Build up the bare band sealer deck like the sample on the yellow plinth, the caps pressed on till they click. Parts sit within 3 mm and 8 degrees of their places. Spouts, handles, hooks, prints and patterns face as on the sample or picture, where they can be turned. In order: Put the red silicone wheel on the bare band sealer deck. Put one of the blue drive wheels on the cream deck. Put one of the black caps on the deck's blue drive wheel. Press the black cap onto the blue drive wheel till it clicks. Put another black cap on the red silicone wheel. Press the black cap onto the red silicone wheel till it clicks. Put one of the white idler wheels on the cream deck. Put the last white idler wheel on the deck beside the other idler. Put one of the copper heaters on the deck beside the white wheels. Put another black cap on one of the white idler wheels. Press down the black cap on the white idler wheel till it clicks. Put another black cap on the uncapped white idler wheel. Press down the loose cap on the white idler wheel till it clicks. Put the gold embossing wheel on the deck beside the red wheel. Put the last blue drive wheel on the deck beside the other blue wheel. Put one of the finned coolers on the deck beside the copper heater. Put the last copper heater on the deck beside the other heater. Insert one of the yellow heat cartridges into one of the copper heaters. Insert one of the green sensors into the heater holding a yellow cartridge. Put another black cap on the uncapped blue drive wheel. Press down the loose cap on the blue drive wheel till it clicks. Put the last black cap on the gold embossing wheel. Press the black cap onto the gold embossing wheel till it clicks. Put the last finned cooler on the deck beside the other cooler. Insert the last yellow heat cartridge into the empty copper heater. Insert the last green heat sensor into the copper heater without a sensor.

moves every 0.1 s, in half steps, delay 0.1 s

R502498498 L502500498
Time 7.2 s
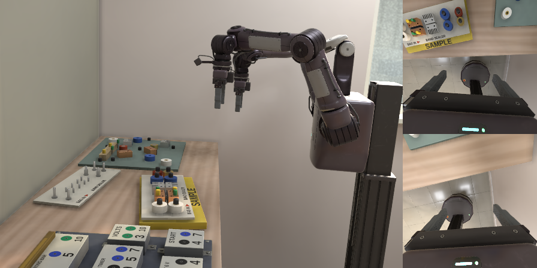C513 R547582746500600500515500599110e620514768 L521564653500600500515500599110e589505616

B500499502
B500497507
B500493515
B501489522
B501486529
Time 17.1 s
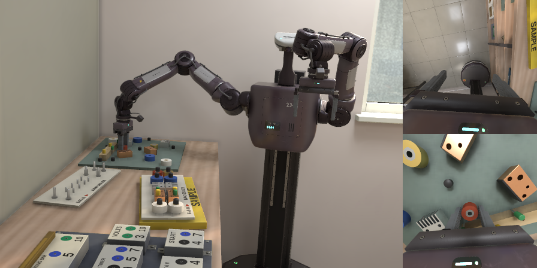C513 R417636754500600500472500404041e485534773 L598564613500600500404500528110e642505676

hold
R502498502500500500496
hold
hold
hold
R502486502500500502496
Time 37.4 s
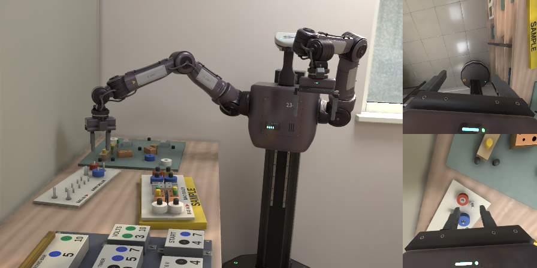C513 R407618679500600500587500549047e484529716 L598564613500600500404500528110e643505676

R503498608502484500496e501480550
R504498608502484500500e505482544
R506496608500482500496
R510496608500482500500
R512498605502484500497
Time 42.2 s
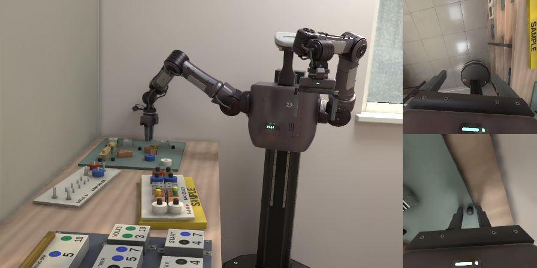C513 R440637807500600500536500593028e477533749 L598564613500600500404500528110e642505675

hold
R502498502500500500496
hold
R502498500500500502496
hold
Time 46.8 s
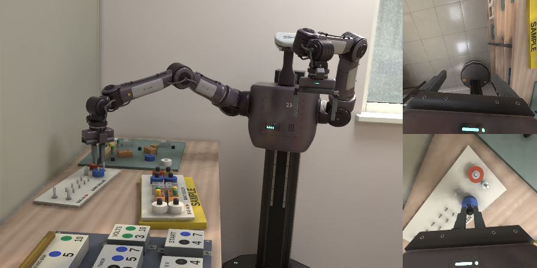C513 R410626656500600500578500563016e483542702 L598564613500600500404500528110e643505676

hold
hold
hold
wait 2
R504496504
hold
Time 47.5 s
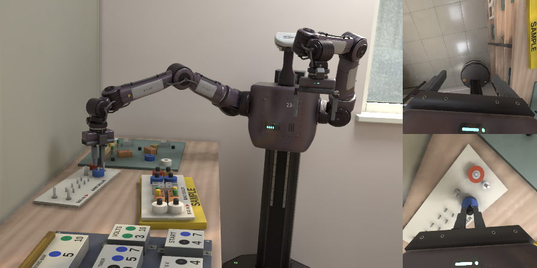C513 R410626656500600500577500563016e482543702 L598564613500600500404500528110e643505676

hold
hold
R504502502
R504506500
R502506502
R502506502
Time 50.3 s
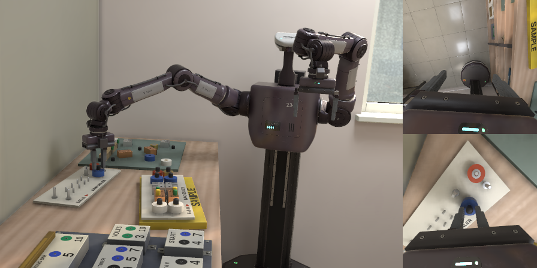C513 R411629656500600500577500563026e482544701 L598564613500600500404500528110e643505676

R504476502
R504482502
hold
hold
R502498502500500500474
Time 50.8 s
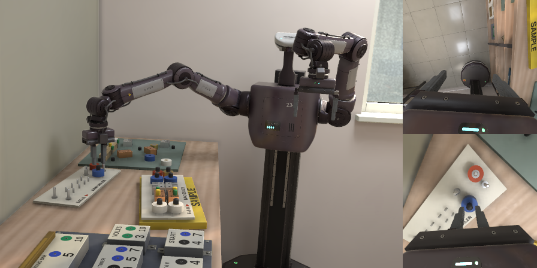C513 R411625656500600500578500563026e483542702 L598564613500600500404500528110e643505676

hold
hold
hold
hold
hold
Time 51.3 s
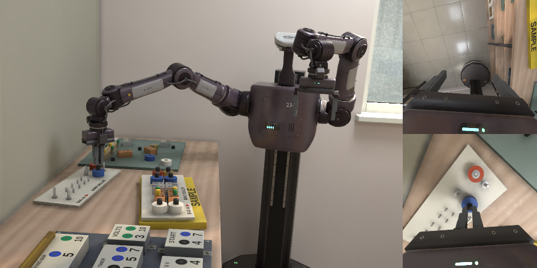C513 R410625656500600500578500563003e483542702 L598564613500600500404500528110e643505676

R504498502
R504504502
R504510504
R504520504
R502526502
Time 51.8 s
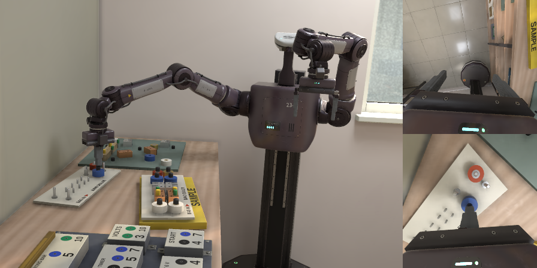C513 R411627656500600500578500563000e483543702 L598564613500600500404500528110e643505676

R502540502
R502550504
R502532504
R502512504
R502508504
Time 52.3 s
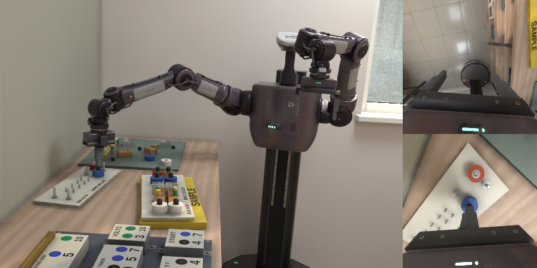C513 R411627656499600500578501563000e482544701 L599564614500600500404500528110e642505675

hold
hold
hold
R504496502
R502482506500500500532
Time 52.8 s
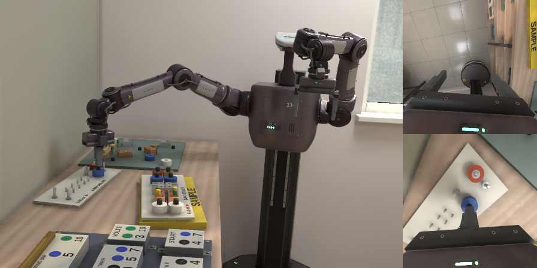C513 R411627656500600500578500563000e482544702 L598564613500600500404500528110e642505676

R499462524500496500500
R499448548498492500500
R499456576498486500500
R494472595500480500500
R490488601500478500500
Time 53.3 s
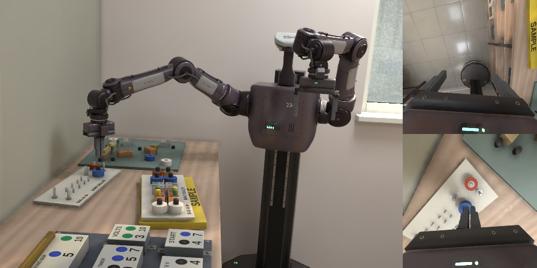C513 R409619666500600500574500568011e484535706 L598564613500600500404500528110e643505676

R488496601500478500500
R490498603502476500500
R490498603502476500500
R490498603500478500500
R490498603500478500500
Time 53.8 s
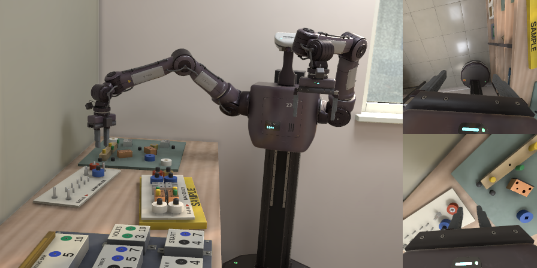C513 R406617693500600500557500582032e485529714 L598564613500600500404500528110e643505676

R490498601500476500500
R490500601500476500500
R490500603500476500500
R490498603502476500500
R490498601502478502500
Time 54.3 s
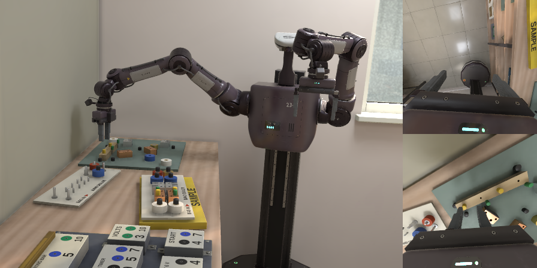C513 R402618721500600499537500593032e481529722 L598564613500600500404500528110e643505676

R490498601500478502500
R490500601500476500500
R490506601500478500500
R491518591500484500500
R494526574500488500500
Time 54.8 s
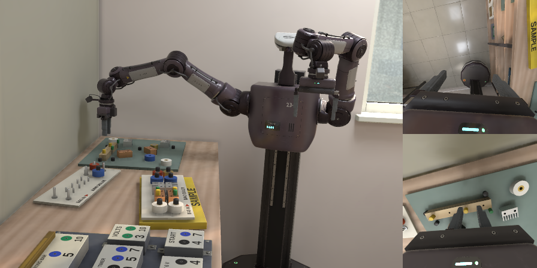C513 R398618749500600500516500599032e476534735 L598564613500600500404500528110e643505676

R497526544
R499520520
R502510508
hold
hold
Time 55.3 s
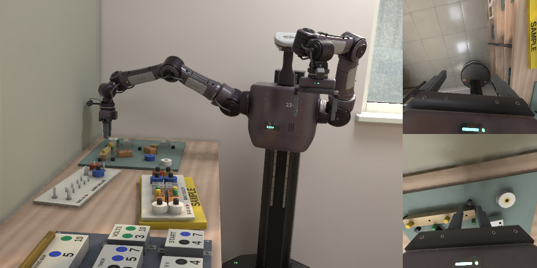C513 R397624760500600500510500599032e473539741 L598564613500600500404500528110e643505675

hold
hold
hold
R502498500
R500500500
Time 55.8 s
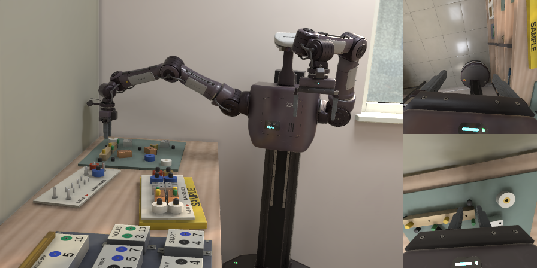C513 R397624760500600500511500599032e473539741 L598564613500600500404500528110e643505676

hold
hold
hold
R504508500
R504522500
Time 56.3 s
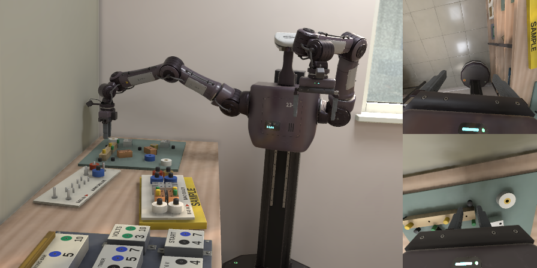C513 R397625760500600500511500599032e473539741 L598564613500600500404500528110e643505676

R504538502
R502546502
R502540502
R502526502
R504512502
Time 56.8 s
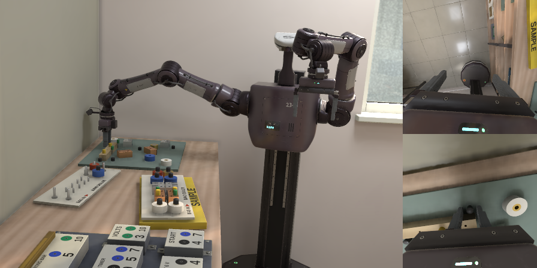C513 R397635760500600500511500599032e470544739 L597564613500600500404500528110e643505676

hold
hold
R502496500500500500496
hold
hold
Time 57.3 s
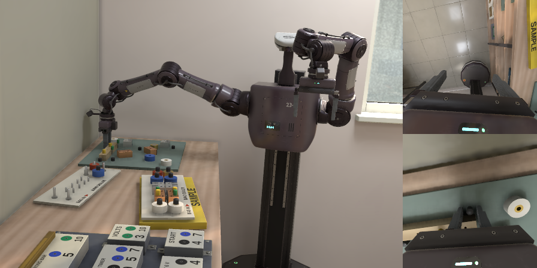C513 R397636760500600500511500599032e470545739 L598564613500600500404500528110e643505676

hold
R504498502500500500496
hold
R502498502500500500496
hold
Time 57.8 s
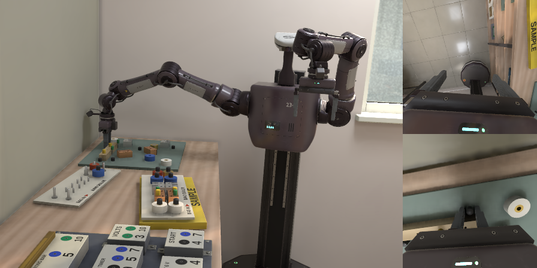C513 R397636760500600500511500599020e470545739 L598564613500600500404500528110e643505676

R504498502500500502496
hold
R502498500500500500496
hold
R502498502500500500496
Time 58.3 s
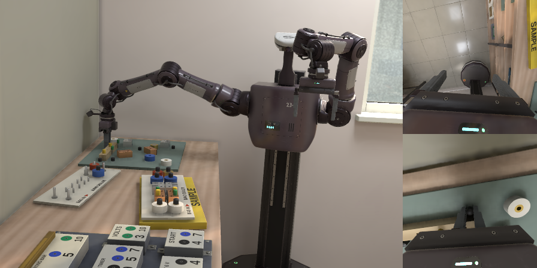C513 R397637760500600500511500599016e470545739 L598564613500600500404500528110e643505676

hold
hold
hold
R502486500500500500505
R502472500
R504454500
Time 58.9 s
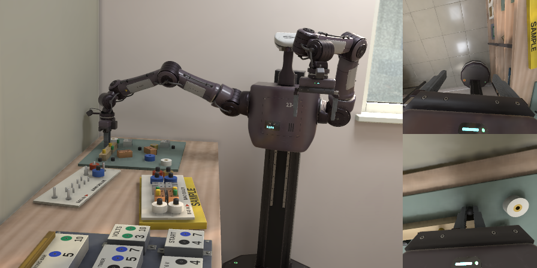C513 R397635760500600500511500599016e470545739 L598564613500600500404500528110e643505676

R504442498
R503436486500502500500
R504438470500508500500
R506454442500520500500
R509470415500530500500
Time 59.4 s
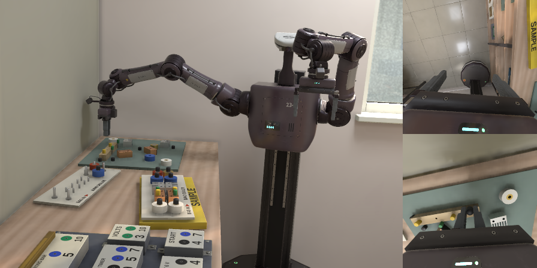C513 R397620755500600500516500599016e474537739 L598564613500600500404500528110e643505676

R508484405500534500500
R508492405500536500500
R508496405498536500500
R508496405498536500500
R508496407500534500500
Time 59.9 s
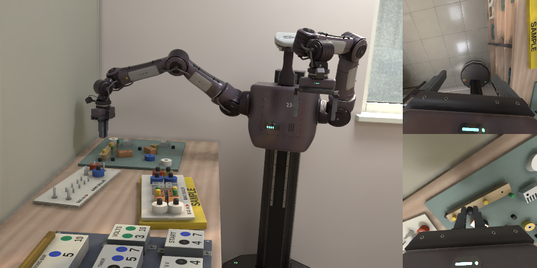C513 R399617728500600500547500588016e479531728 L598564613500600500404500528110e643505676

R510498407500534500500
R508498403500536502500
R508498405500536502500
R508496405498536500500
R508498407498536500500
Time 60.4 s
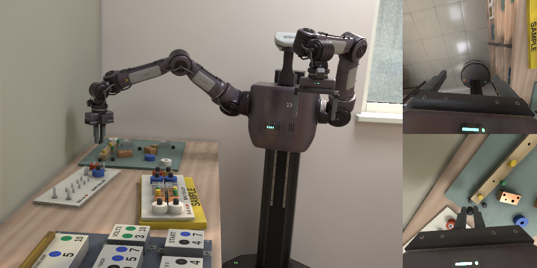C513 R401617702500600501574500567016e482530719 L598564613500600500404500528110e643505676

R508502407500534500500
R508508407500532500500
R507522419498526502500
R506532438498518502500
R504532466
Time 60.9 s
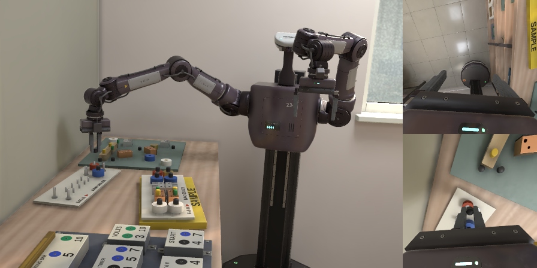C513 R402621677500600500590500543016e481536712 L598564613500600500404500528110e643505676

R503526490500502500500
hold
R504502504
hold
hold
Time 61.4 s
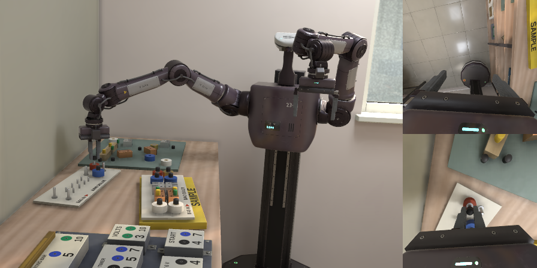C513 R402626674500600500591500541016e479540710 L598564613500600500404500528110e643505676

hold
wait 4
R502500502
R502504502
R502508502
R502508502
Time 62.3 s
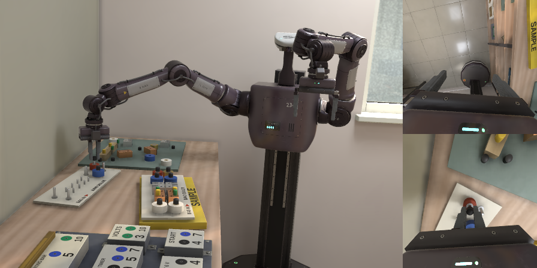C513 R402627675500600500591499541016e479541710 L598564613500600500404500528110e643505676

R502508502
R504510502
hold
R504500502
hold
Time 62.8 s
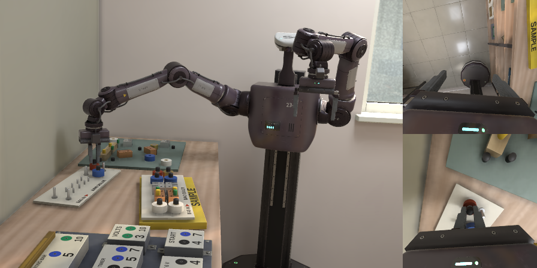C513 R402630675500600500591500541016e479542709 L598564613500600500404500528110e643505676

hold
R504496502498500500510
hold
hold
hold
hold
